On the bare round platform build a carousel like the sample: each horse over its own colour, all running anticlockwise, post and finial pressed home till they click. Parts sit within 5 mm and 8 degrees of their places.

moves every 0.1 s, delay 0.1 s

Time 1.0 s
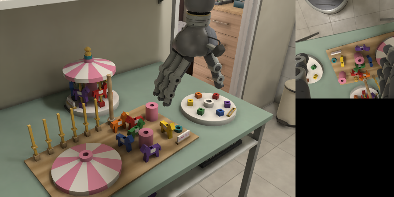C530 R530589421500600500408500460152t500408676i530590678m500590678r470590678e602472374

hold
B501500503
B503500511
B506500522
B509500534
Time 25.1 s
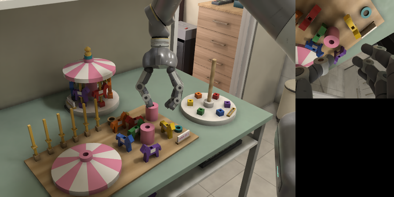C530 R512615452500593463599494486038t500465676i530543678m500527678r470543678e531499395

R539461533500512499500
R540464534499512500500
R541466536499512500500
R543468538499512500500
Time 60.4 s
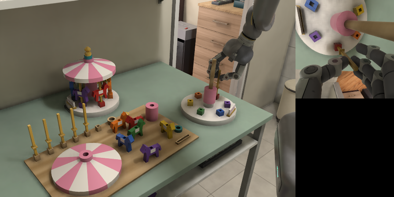C530 R577624513469593522424462553002t500496671i530532679m500522680r470532678e585491428

Rt500498500i500503500m500503500r500503500
Rt500496500i500505500m500504500r500505500
R500499500t500485502i500508500m500508499r500508500
R500493500t500477503m500507498
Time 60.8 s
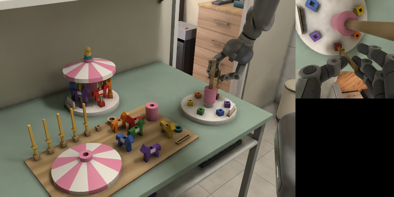C530 R577624513469593522424462552009t500493671i530535679m500526680r470536679e585491429

R500486500500501500500t500479503i500502499m500504498r500502499
R500478500t500485503i500497500m500501499r500497500
R500473500t500492502i500494500m500499500r500495500
R500471500t500495501i500493500m500499500r500493500
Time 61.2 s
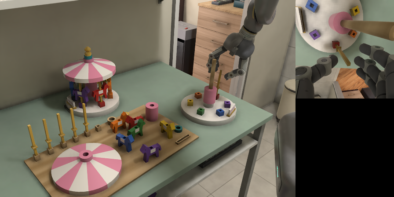C530 R577617514470593523424462553036t500472675i530538678m500531678r470539678e585489425

R498470499i500493500r500493500
R491463497499500499500r500494500
R482457495499501498500
R469455490500502498500
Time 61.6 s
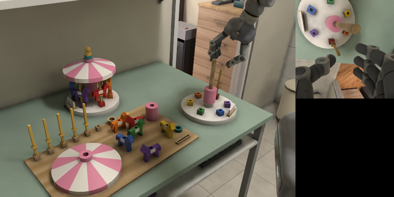C530 R574601513470593522424463553038t500468676i530530678m500530678r470531678e584483417

R458457485500502497500
R450464481500502496500
R446473479500502496500
R443481477499503496500
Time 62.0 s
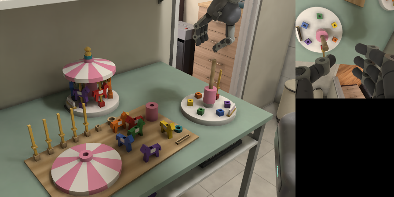C530 R555584505476594524424466556039t500468676i530530678m500530678r470530678e580476402

R442488475499503495500
R440495474500503495500
R440500473500503495500e475502485
R441505473500503495500
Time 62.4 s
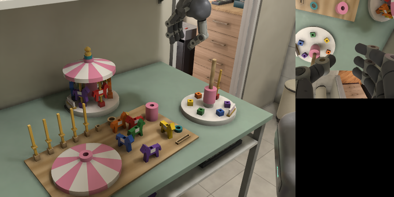C530 R530580494484596524424472559039t500468676i530530678m500530678r470530678e573474393

R441510473501503495500
R442514472501504495500
R443516473500504495500
R444519473500503495500
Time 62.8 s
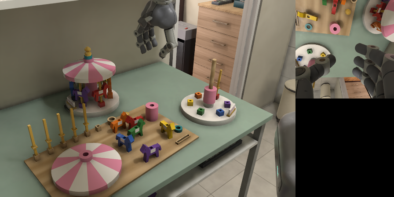C530 R504584482493596526426478563039t500468676i530530678m500530678r470530678e559477388

R445522473501503496500
R446523472501503496500
R447524473501502496500
R447526474501502497500
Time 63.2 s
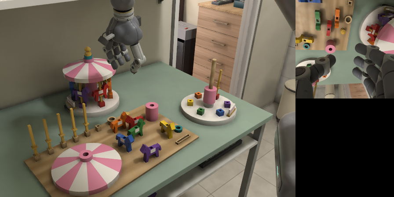C530 R479594469502596527428483567039t500468676i530530678m500530678r470530678e541487384

R448527474501502497500
R452525475501502497500
R456524477
R464520482500501499500
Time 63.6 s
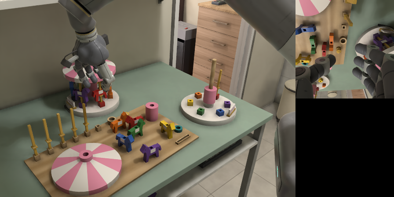C530 R457606458508596528429486569039t500468676i530530678m500530678r470530678e524502381

R473515487
R482510492
R490506495
R496502498
